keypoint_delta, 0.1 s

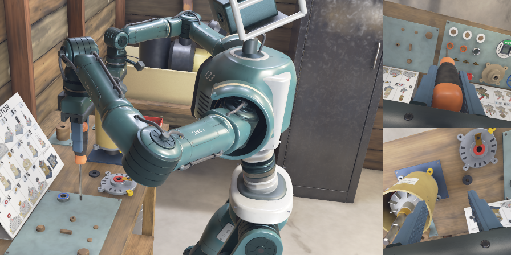R -204 653 1534, 1 100 1, -11 1 -99, 59. L -210 527 980, -2 100 0, -12 0 -99, 29. Base. Camera 921, 3 43 90, 100 -7 0

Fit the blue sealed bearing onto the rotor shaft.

R500518500500500500500500500 L500518500503500528497500472 B500500500
